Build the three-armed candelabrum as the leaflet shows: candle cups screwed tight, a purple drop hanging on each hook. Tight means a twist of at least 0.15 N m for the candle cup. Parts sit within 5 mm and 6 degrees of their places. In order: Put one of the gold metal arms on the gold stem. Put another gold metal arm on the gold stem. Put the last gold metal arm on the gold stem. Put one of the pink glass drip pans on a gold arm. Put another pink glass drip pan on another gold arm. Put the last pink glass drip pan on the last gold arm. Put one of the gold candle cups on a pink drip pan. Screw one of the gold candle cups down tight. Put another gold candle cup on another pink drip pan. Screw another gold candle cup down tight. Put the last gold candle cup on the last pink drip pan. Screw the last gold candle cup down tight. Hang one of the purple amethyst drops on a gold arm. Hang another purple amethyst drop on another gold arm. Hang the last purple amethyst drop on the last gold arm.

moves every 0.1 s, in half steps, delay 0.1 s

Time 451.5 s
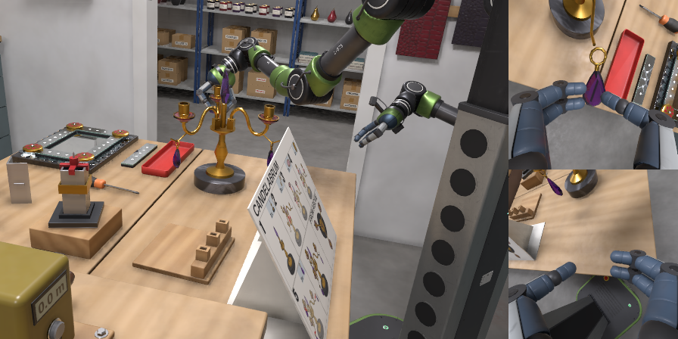C522 R584609585429568481504531595044t500469629i512530631m488530631e696586566 L473606624485586452402479494019t500518630i512483630m488482630e543569577

L507514475494504505500
L507514478491504505500
L507512481490506507500
L505512482487508509500
L507512483485508511500
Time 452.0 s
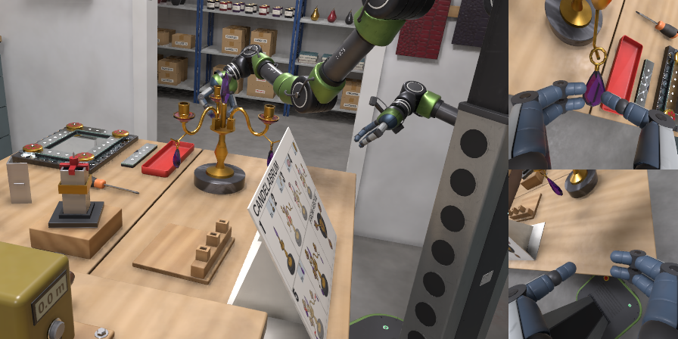C522 R584609585429568481504531595044t500469629i512530631m488530631e696587566 L474609620480583448403476498019t500518630i512483630m488482630e546573574

L506512486482510510500
L505514488480510510500
L503512492481510509500
L502508493485508508500
hold
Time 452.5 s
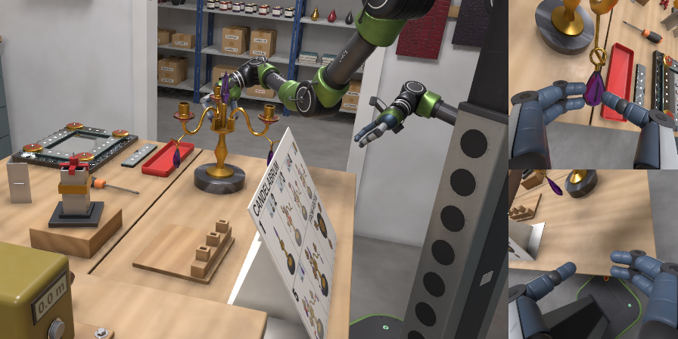C522 R584609585429568481504531595044t500469629i512530631m488530631e696587566 L475612617470573439405469509019t500518630i512483630m488482630e549574573

L502500496497502503500
hold
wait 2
Lt500495498i500504498m500504499
Lt500498499i500501499m500501499
L503498500t500501500i500499500m500499500
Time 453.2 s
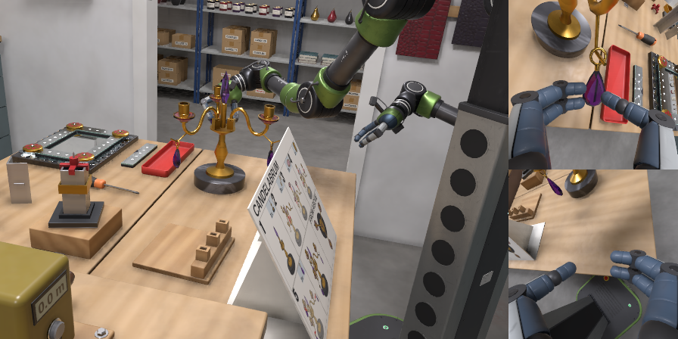C522 R584609585429568481504531595044t500469629i512530631m488530631e696587566 L475612617469572438406468510019t500518630i512482630m488481630e549575573

Lt500503500i500498500m500498500
Lt500504500i500497500m500497500
Lt500508500i500493500m500493500
Lt500511500i500489500m500490500
hold
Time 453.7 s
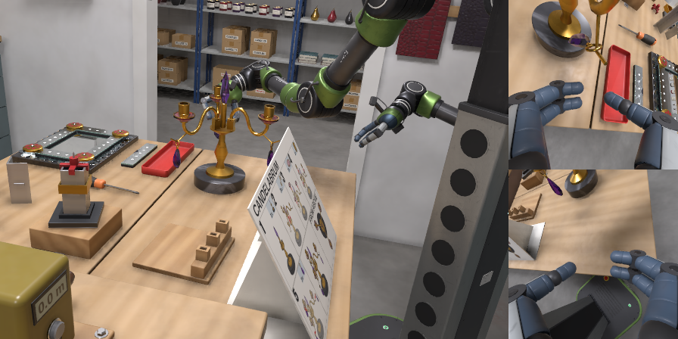C522 R584609585429568481504531595044t500469629i512530631m488530631e696587566 L475612617469572438406468510037t500528630i512474630m488474630e549575573

hold
hold
hold
hold
hold
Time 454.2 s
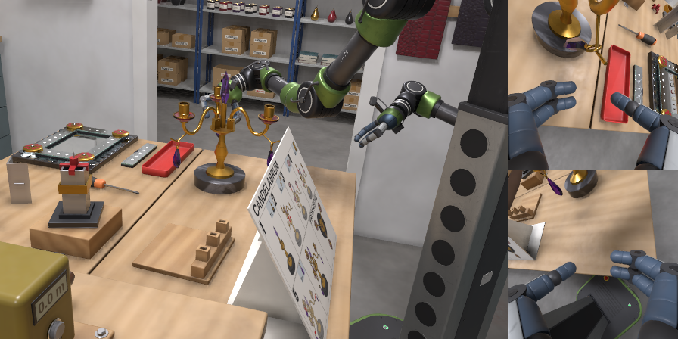C522 R584609585429568481504531595044t500469629i512530631m488530631e696587566 L475612617469572438406468510044t500532630i512470630m488470630e549575573

L501498499
L501496501
L503492503
L504488507
L509478513
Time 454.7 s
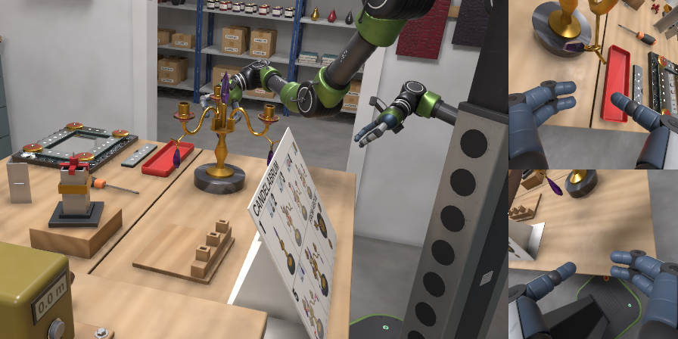C522 R584609585429568481504531595044t500469629i512530631m488530631e696587566 L475611618469572438406468510044t500532630i512470630m488470630e549574573

L513470523
L518462535
L523460547
L526462562
L529466574
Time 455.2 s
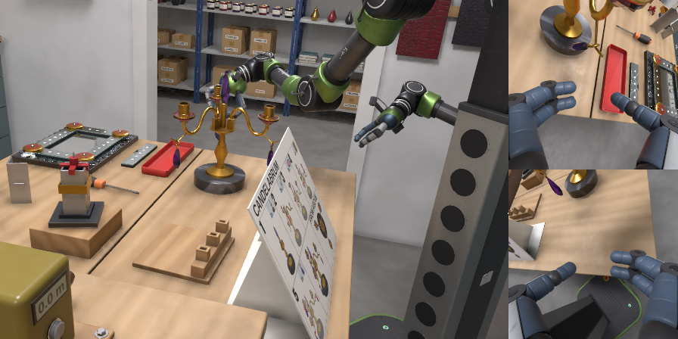C522 R584609585429568481504531595044t500469629i512530631m488530631e696587566 L479604626468572438406468511044t500532630i512470630m488470630e549570580

L528470579
L530472578
L525478564
L519482548
L510490526
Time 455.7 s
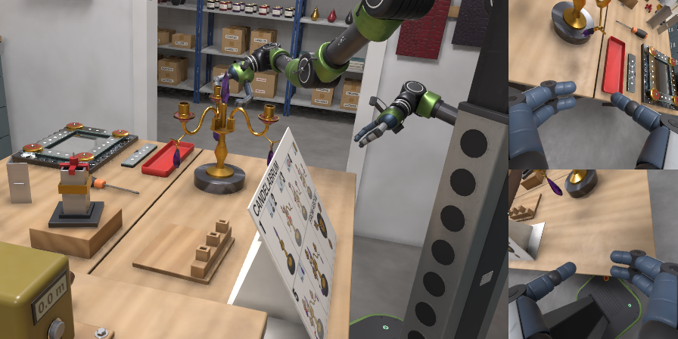C522 R584609585429568481504531595044t500469629i512530631m488530631e696586566 L484599641468572438406468510044t500532630i512470630m488470630e549556593

hold
hold
hold
hold
hold
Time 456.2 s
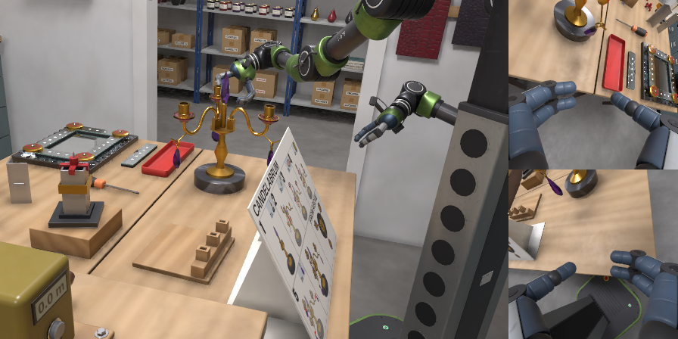C522 R584609585429568481504531595044t500469629i512530631m488530631e696586566 L484599642468572438406468510044t500532630i512470630m488470630e549554594

hold
L500498494
hold
hold
hold
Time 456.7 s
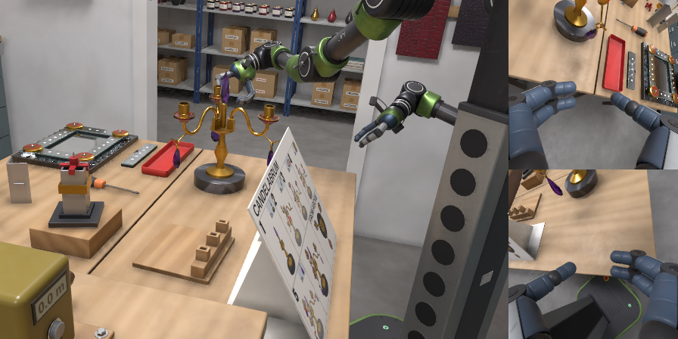C522 R584609585429568481504531595044t500469629i512530631m488530631e696586566 L484599642468572438406468510044t500532630i512470630m488470630e549555594

hold
hold
hold
hold
hold
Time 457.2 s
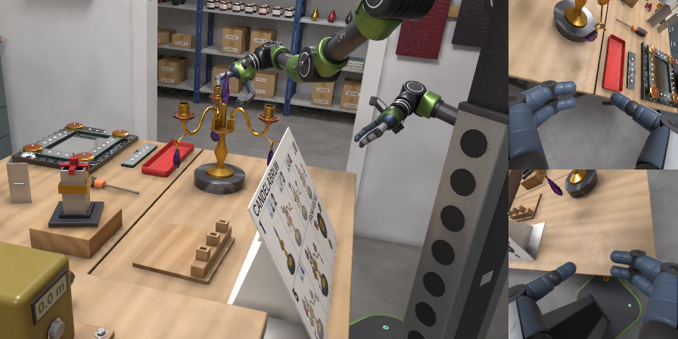C522 R584609585429568481504531595044t500469629i512530631m488530631e696586566 L484599642469572438406468510044t500532630i512470630m488470630e549555594

hold
hold
hold
hold
hold
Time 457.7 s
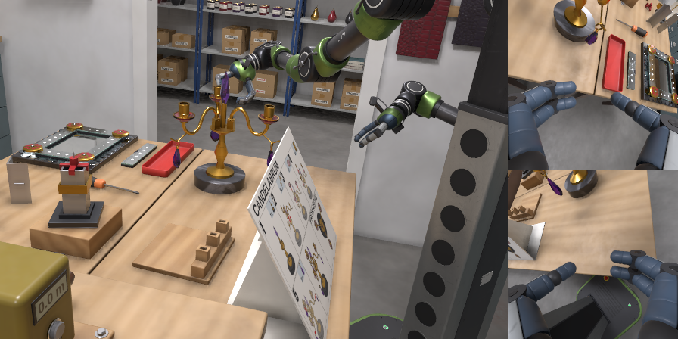C522 R584609585429568481504531595044t500469629i512530631m488530631e696586566 L484599642468572438406468510044t500532630i512470630m488470630e549555594

hold
hold
hold
hold
hold
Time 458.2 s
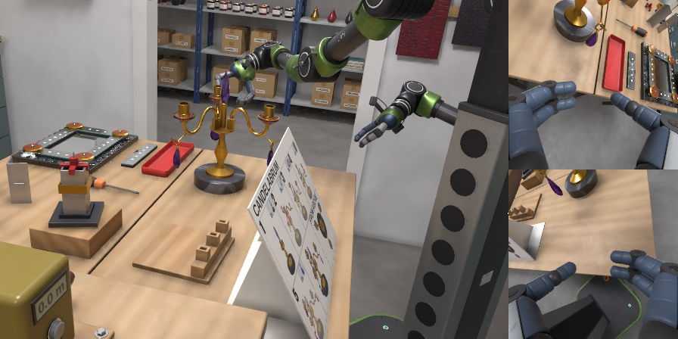C522 R584609585429568481504531595044t500469629i512530631m488530631e696586566 L484599642468572438406468510044t500532630i512470630m488470630e549555594

hold
hold
hold
hold
hold
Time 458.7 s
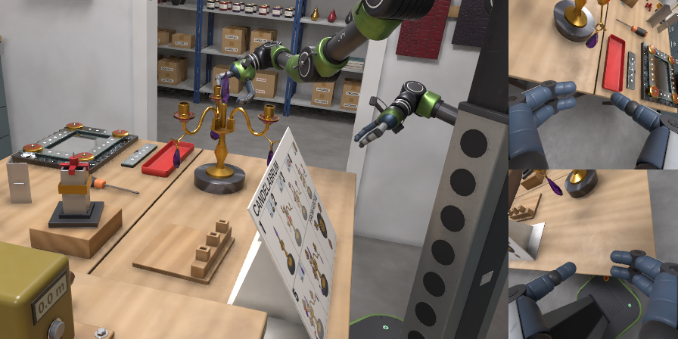C522 R584609585429568481504531595044t500469629i512530631m488530631e696586566 L484599642468572438406468510044t500532630i512470630m488470630e549555594

hold
hold
hold
hold
hold
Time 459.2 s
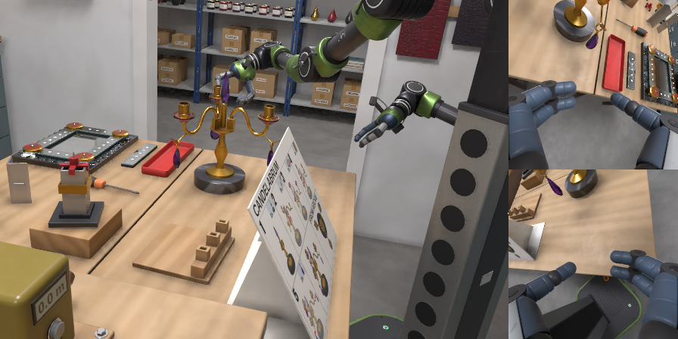C522 R584609585429568481504531595044t500469629i512530631m488530631e696586566 L484599642468572438406468510044t500532630i512470630m488470630e549555594

hold
hold
hold
hold
hold
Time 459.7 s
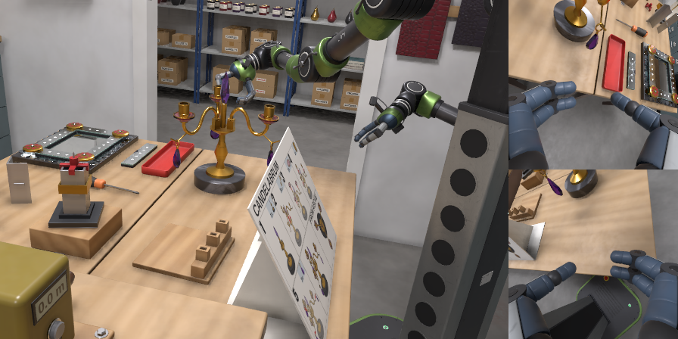C522 R584609585429568481504531595044t500469629i512530631m488530631e696586566 L484599642468572438406468510044t500532630i512470630m488470630e549555594

hold
hold
hold
hold
hold
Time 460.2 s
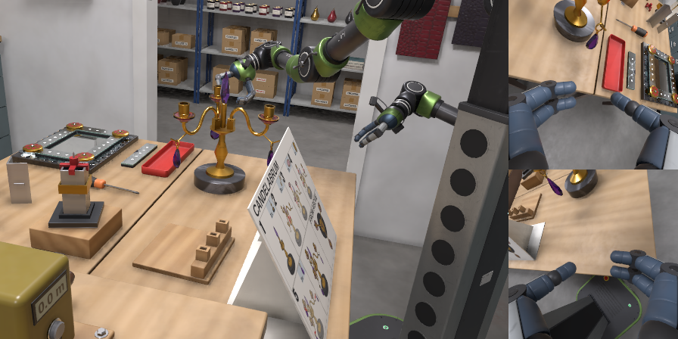C522 R584609585429568481504531595044t500469629i512530631m488530631e696586566 L484599642468572438406468510044t500532630i512470630m488470630e549555594

hold
hold
hold
hold
hold
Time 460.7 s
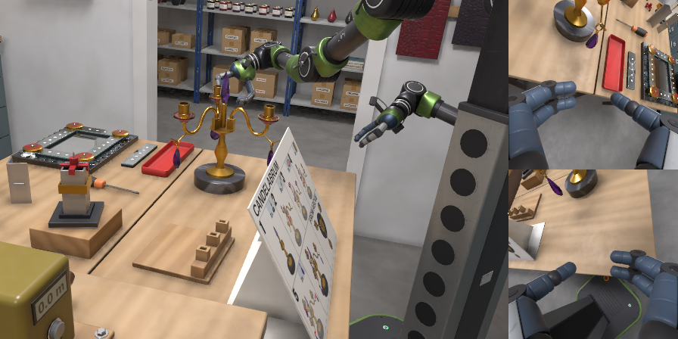C522 R584609585429568481504531595044t500469629i512530631m488530631e696586566 L484599642468572438406468510044t500532630i512470630m488470630e549555594

hold
hold
hold
hold
hold
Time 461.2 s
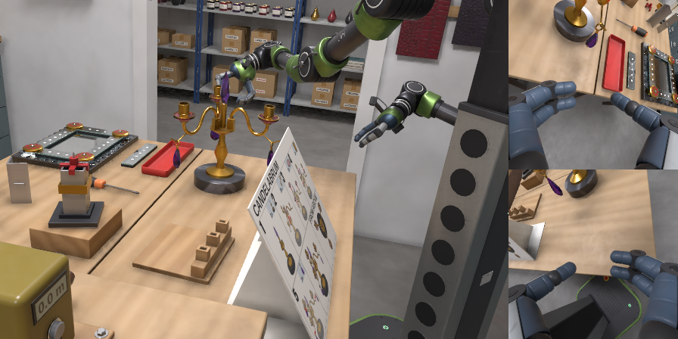C522 R584609585429568481504531595044t500469629i512530631m488530631e696586566 L484599642468572438406468510044t500532630i512470630m488470630e549555594

hold
hold
hold
hold
hold
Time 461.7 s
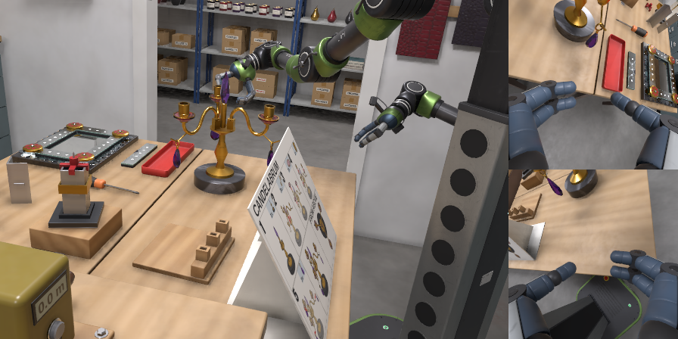C522 R584609585429568481504531595044t500469629i512530631m488530631e696586566 L484599642468572438406468510044t500532630i512470630m488470630e549555594

done
